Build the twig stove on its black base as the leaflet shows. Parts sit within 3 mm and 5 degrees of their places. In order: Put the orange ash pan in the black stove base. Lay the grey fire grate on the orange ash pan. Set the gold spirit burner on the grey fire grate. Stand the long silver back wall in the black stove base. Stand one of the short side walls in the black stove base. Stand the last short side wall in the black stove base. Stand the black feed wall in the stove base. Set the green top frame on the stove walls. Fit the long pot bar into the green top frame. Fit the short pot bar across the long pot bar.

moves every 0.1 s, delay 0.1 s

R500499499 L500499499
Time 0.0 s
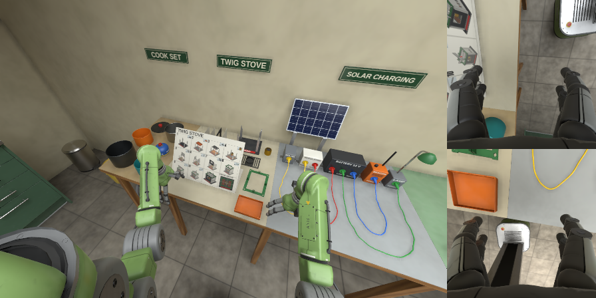C542 R574668331493599510598509481126t518426647i518574647m482574647r482426647e562628252 L444668365515599507468512406126t518574647i518426647m482426647r482574647e450625288

R508499502501499496500 L502490501501501500500
R520498506503498489500 L504476503503503501500
R534495512505496481500 L506462506505505502500
R545489517507495474500 L508451509506506503500
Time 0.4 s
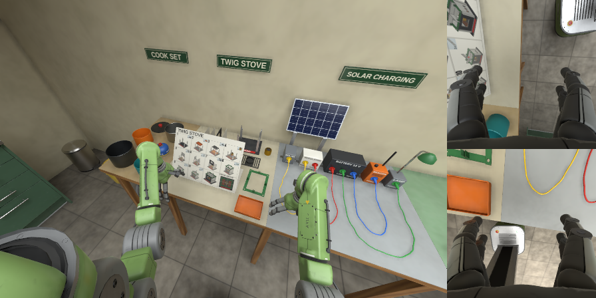C542 R580668333503599513599499483126t518426647i518574647m482574647r482426647e562628252 L445662367515598509465514407126t518574647i518426647m482426647r482574647e451623288

R550481522509493470500 L510445511506506503500
R550474524509492468500 L511444511506507503500
R547465525509491467500 L511443511507508504500
R542459526509491467500 L510443512508508504500
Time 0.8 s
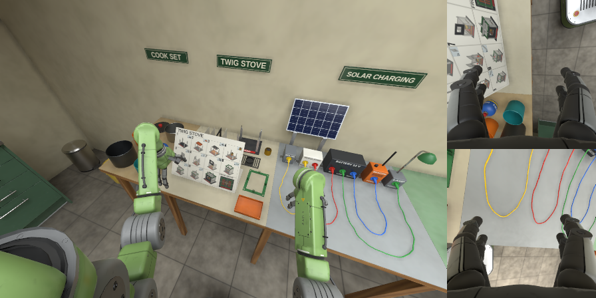C542 R604657344546585527589455492126t518426647i518574647m482574647r482426647e561629255 L449637372511598519454521414126t518574647i518426647m482426647r482574647e452611293

R535454527509490467500 L511444513508508504500
R529449527508489467500 L512444514508509505500
R521446527508488468500 L513445515509509506500
R514443527507488468500 L514445516510510506500
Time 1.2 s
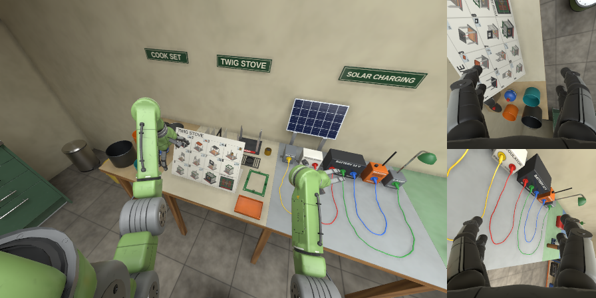C542 R617636356572554543561420497126t518426647i518574647m482574647r482426647e561630257 L454613379507595529442528423126t518574647i518426647m482426647r482574647e455599298

R505442527507487468500 L516450517510511507500
R498441527506486469500 L517454519511511508500
R489442526506486469500 L515465518510510508500
R482443525505485469500 L512478514508508507500
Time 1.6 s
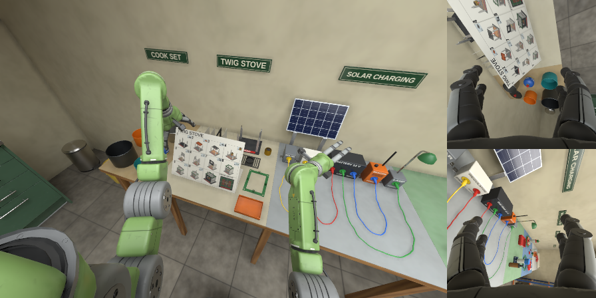C542 R617611368578516560521402498126t518426647i518574647m482574647r482426647e559630258 L460595387502591542428531438126t518574647i518426647m482426647r482574647e459591305

R474446524504484469500 L507490508505505504500
R467449523503484470500 L503496502
R460454521503484470500 L500499498501501500500
R454458520502483470500
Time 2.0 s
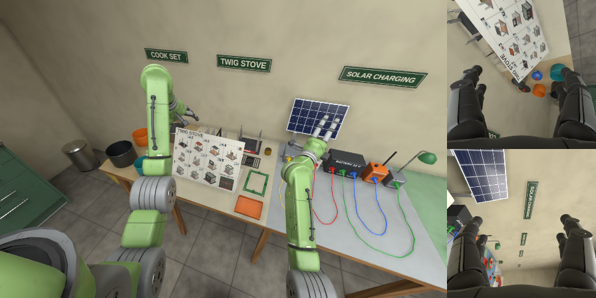C542 R604590379562483576479402495126t518426647i518574647m482574647r482426647e559630259 L462592390501589546424530443126t518574647i518426647m482426647r482574647e460592307

R450465518501483471500
R446471517500483471500 L500499499
R442479515498483470500
R439484512498482470500
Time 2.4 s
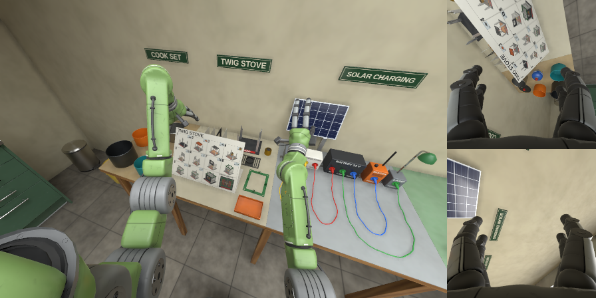C542 R581577387532464588443419487126t518426647i518574647m482574647r482426647e558628260 L462592390501589546424531443126t518574647i518426647m482426647r482574647e460592307

R438492509497482471500
R436499506495482470500
R437508504494482470500
R438517501493481470500e499474498
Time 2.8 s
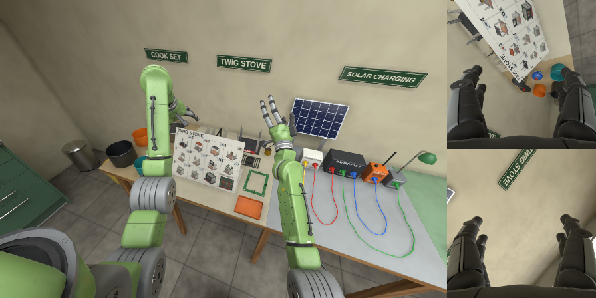C542 R557576391498464593421443477126t518426647i518574647m482574647r482426647e557619258 L462592390501589546424531443126t518574647i518426647m482426647r482574647e460592307

R441526498491482470500
R445534496489483469500e498491502
R450539492489483469500e498497504
R457545489488483469500
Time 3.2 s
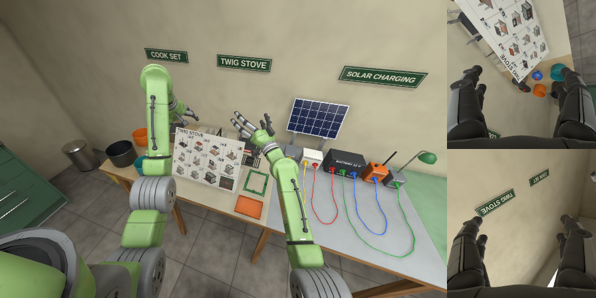C542 R530589390461488591411480459126t518426647i518574647m482574647r482426647e556610257 L462592390501589546424530443126t518574647i518426647m482426647r482574647e460591307

R465549485487484468500
R472553481486485467500
R481556477485486467500e498506506 Le501483484
R491556475484486468500
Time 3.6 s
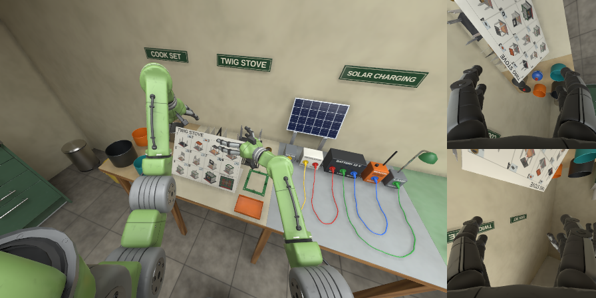C542 R517613383445527579420510441126t518426647i518574647m482574647r482426647e555610257 L462592390502589545424531443126t518574647i518426647m482426647r482574647e460589305

R502556472483487467500e498502507
R510555470482488467500e497497506
R520549469482490466500
R528544467482491466500e496496504
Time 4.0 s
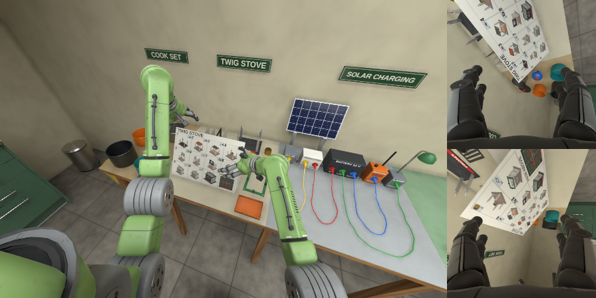C542 R519635373454564561437525426126t518426647i518574647m482574647r482426647e554611259 L462592390501589546424531443126t518574647i518426647m482426647r482574647e460588303

R534536465482492468500e496497504
R537527466483494470500e497496505
R535517472486495474500e497495505
R528511479489496480500e497499504
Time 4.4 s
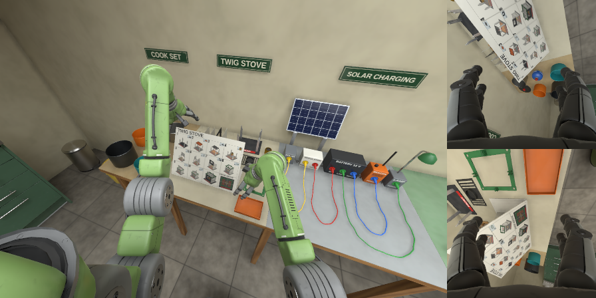C542 R536650357487592537459529413126t518426647i518574647m482574647r482426647e553609259 L462592390501589546424531443126t518574647i518426647m482426647r482574647e460588303

R517505487493498488500e498501504
R507501494e499501503
Re499499502
hold
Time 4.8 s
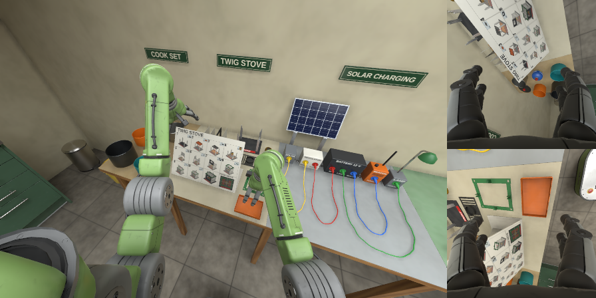C542 R540651354496595531464527411126t518426647i518574647m482574647r482426647e552609260 L462592390501589546424531443126t518574647i518426647m482426647r482574647e460587303

hold
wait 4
L501499498
L501498497
R500499498
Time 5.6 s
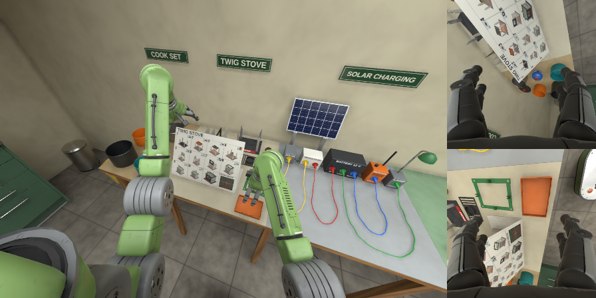C542 R540651354496595531464527411126t518426647i518574647m482574647r482426647e552609260 L462592390501589546424531443126t518574647i518426647m482426647r482574647e460587303

hold
hold
hold
R501510499496500499500t500503500i500497500m500497500r500503500
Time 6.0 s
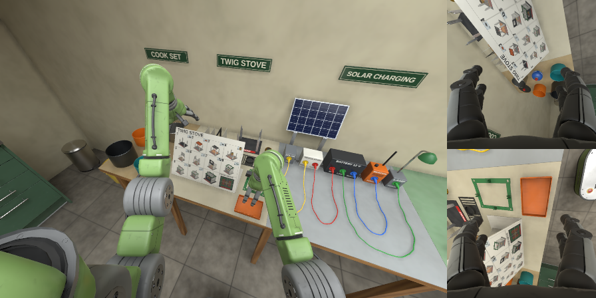C542 R540651354496595531464527411126t518426647i518574647m482574647r482426647e552609260 L462592389501589546424531443126t518574647i518426647m482426647r482574647e460587303

R501522500491500498500t500509500i500491500m500491500r500509500
R500534500486500498500t500509501i500495501m500495501r500505501
R500540501484500498500t500512503i500482504m500482504r500518504
R500544501485500498500t500500499i500498499m500498499r500502499
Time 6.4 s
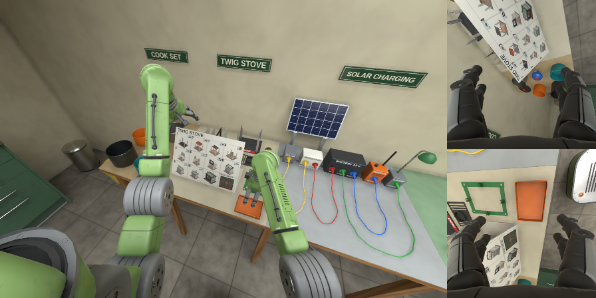C542 R540659354498598520464517408117t518434647i518567647m482567647r482433647e551608266 L462592390501589546424531443126t518574647i518426647m482426647r482574647e460587303

R501543500487500498500t500499499
R501536499492500499500t500498498i500503497m500503497r500497497
R500526498497500499500t500501500i500498500m500498500r500502500
R500514497t500514502i500478502m500478502r500522502
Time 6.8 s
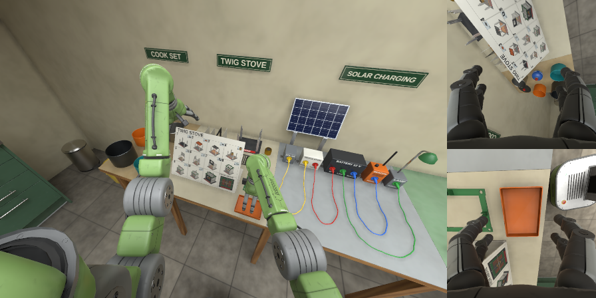C542 R540679354500600500465500406111t518436647i518563647m482563647r482437647e550609277 L462592389501589546424531443126t518574647i518426647m482426647r482574647e460587302

Rt500501500i500501500m500501500r500499500
R501499499i500504499m500504499r500496499
Ri500511498m500511498r500489498
hold
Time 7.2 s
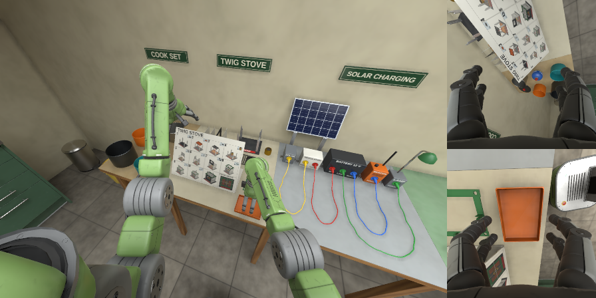C542 R540681354501600500465500406105t518439647i518559647m482559647r482441647e550610277 L462592389501589546424531443126t518574647i518426647m482426647r482574647e460587303

hold
hold
hold
hold
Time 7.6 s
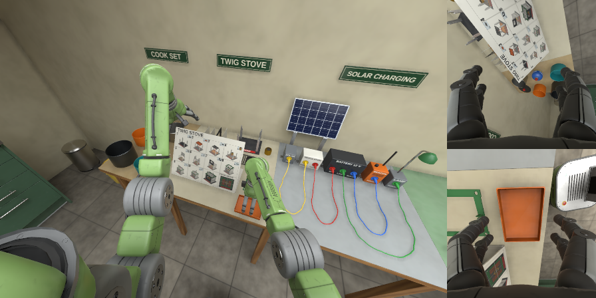C542 R540681354501600500465500406109t518437647i518562647m482562647r482438647e550610277 L462592389501589546424531443126t518574647i518426647m482426647r482574647e460587303

hold
hold
R500509499
R500518499500500501500
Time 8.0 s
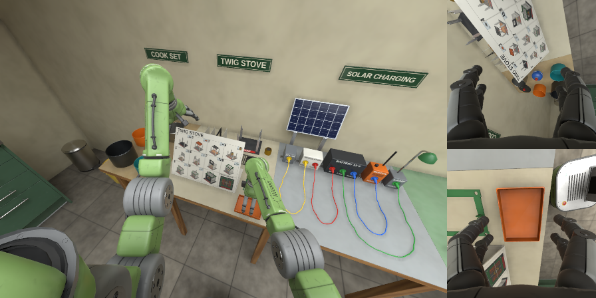C542 R540681354501600500465501406109t518437647i518562647m482562647r482438647e550610277 L462592389501589546424531443126t518574647i518426647m482426647r482574647e460587303

R500523498
R501523499
R501523498
R500519498
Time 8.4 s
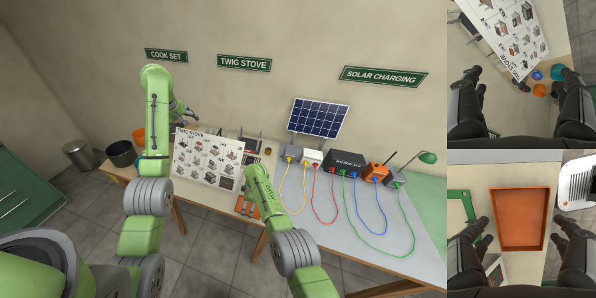C542 R540691354500600500465500406109t518437647i518562647m482562647r482438647e550612278 L462592389501589546424531443126t518574647i518426647m482426647r482574647e460587303

R500511498
hold
hold
hold
hold
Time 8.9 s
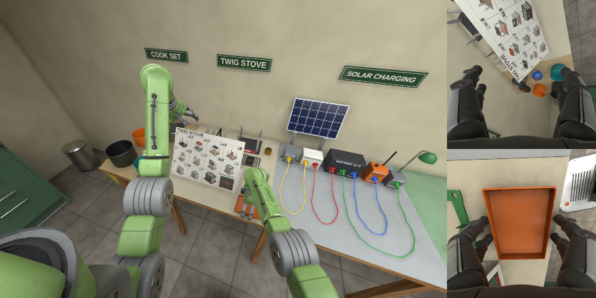C542 R540695354500600500465500406109t518437647i518562647m482562647r482438647e550614279 L462592389501589546424531443126t518574647i518426647m482426647r482574647e460587303

Rt500504500i500497500m500497500r500503500
Rt500506500i500495500m500495500r500505500
Ri500495500m500495500r500505500
R500499499i500495500m500495500r500505500
Rt500499500i500495500m500495500r500505500
Rt500496500i500495500m500495500r500505500
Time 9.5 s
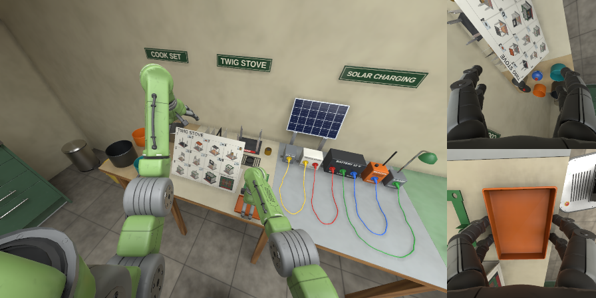C542 R540695354500600500465500406098t518443647i518556646m482557646r482443646e550614279 L462592389501589546424531443126t518574647i518426647m482426647r482574647e460587303

Ri500494500m500499500r500501500
Rt500506500i500491501m500491501r500510501
Rt500514501i500481501m500481501r500520501
Rt500520500i500473499m500472499r500529499
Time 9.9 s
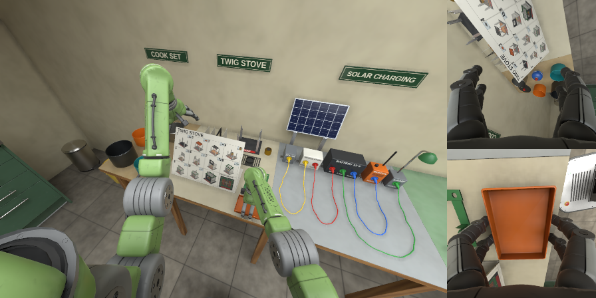C542 R540695354500600500465500406095t518442647i518553646m482554647r482444646e550614279 L462592389501589546424531443126t518574647i518426647m482426647r482574647e460587303

Rr500529499
hold
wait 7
R501489499
R501479499
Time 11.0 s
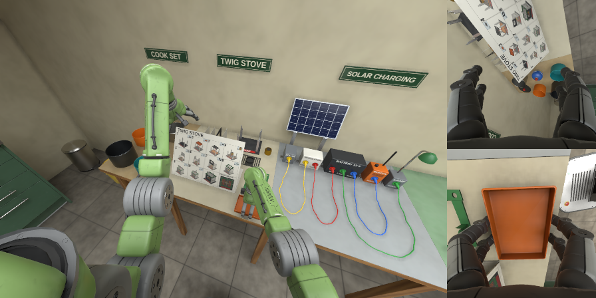C542 R540695354500600500465500406092t518444647i518553647m482553647r482445646e550614279 L462592389501589546424531443126t518574647i518426647m482426647r482574647e460587303

R502469499503501500500
R504464498505502500500
R508455499510503499500
R512449500515504499500
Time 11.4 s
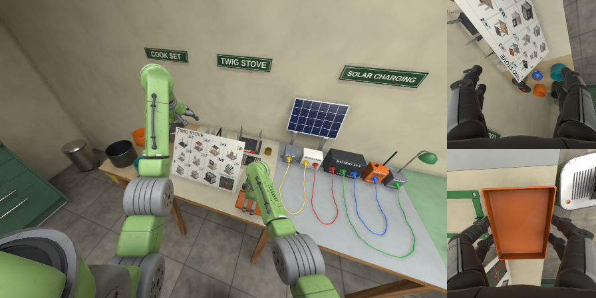C542 R542679354500600508462508408092t518444647i518553647m482553647r482445646e551612271 L462592389502589546424531443126t518574647i518426647m482426647r482574647e460587302

R516448500518505499500
R519449499518506500500
R524451498516505501500
R531455498514504501500
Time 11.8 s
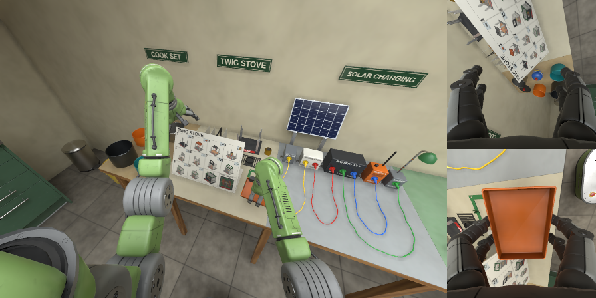C542 R548660355502595530456528415092t518444647i518553647m482553647r482445646e553612261 L462592389502589546424531443126t518574647i518426647m482426647r482574647e460587303

R540463498510502500500
R547472499506500498500
R550479500503499496500
R549485501501498495500
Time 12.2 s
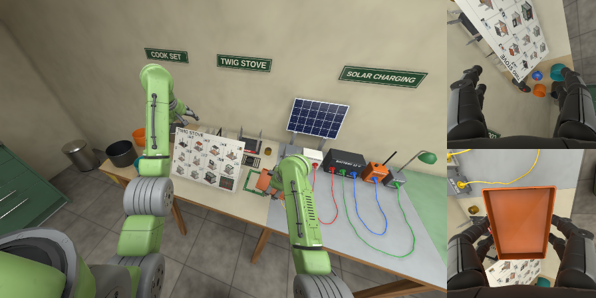C542 R568645355505590543456540420092t518444647i518553647m482553647r482445646e558611254 L462592390501589546424531443126t518574647i518426647m482426647r482574647e460587303

R541489501500498495500
R530493501500499496500
R516496500
hold
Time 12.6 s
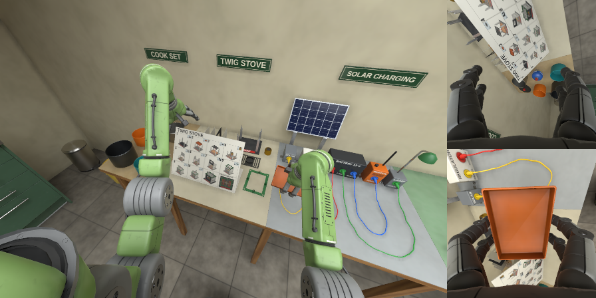C542 R581642356508590543459542419092t518444647i518553647m482553647r482445646e561610256 L462592389501589546424531443126t518574647i518426647m482426647r482574647e460587303

hold
hold
hold
hold
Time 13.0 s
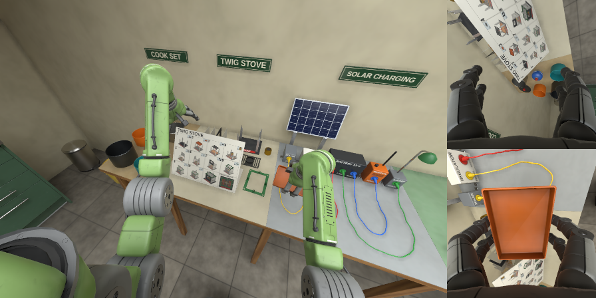C542 R581642356508590543459542419092t518444647i518553647m482553647r482445646e562610256 L462592389501589546424531443126t518574647i518426647m482426647r482574647e460587303

R499499499
hold
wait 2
B500503500
B501511498
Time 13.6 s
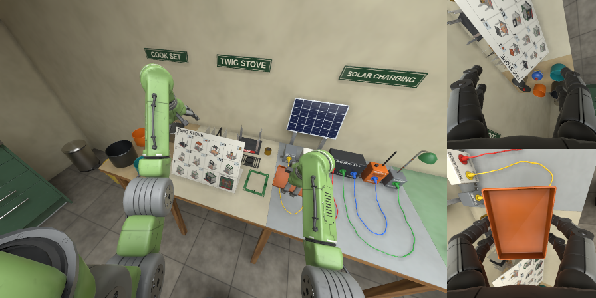C542 R581642356508590543459542419092t518444647i518553647m482553647r482445646e561610257 L462592389501589546424531443126t518574647i518426647m482426647r482574647e460587303

B503523496
B505535494
B507544494
B507552493
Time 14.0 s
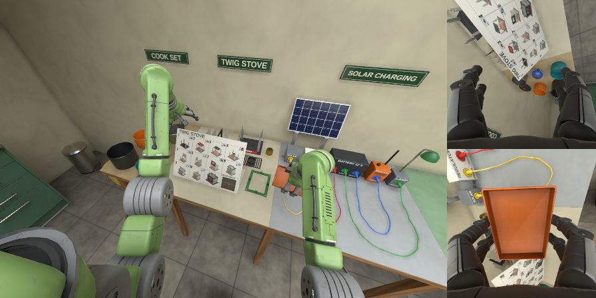C542 R580643356508590543459542419092t518444647i518553647m482553647r482445646e558610258 L461591390501589546424530443126t518574647i518426647m482426647r482574647e457587304

B508557492
B508558491
B508555491
B507551492
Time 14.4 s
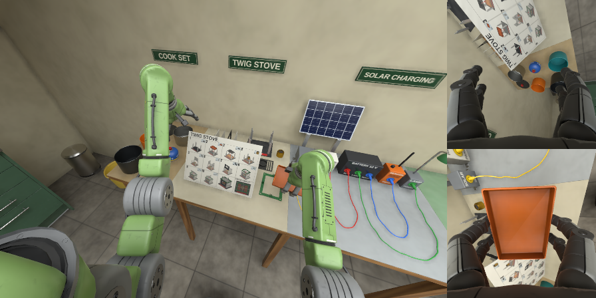C542 R581642356509590543459542419092t518444647i518553647m482553647r482445646e562610256 L462592389502589546424531443126t518574647i518426647m482426647r482574647e461587303

B506545493
B505535495
B503525496
B502512498
